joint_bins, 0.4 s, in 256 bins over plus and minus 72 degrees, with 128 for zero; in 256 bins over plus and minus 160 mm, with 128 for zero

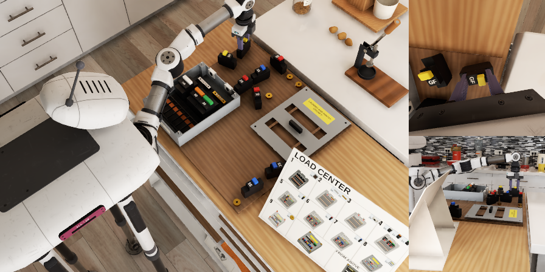R joints -39 105 91 43 79 101 -114, 885 201 73, 0 0 -100, 94 33 0, 39. Torso joints 527. Base. Camera -8 -806 1476, 30 45 -84, 78 -62 -6

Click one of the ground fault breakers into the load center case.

123 137 123 134 123 137 131 68 128 128 128 128
